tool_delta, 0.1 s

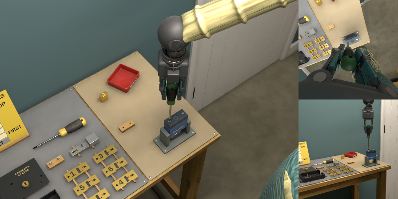R 63 966 749, 1 100 1, 100 -1 -4, 31. Camera 1262, 0 80 59, 100 0 0

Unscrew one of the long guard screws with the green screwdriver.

R500499504501499442486
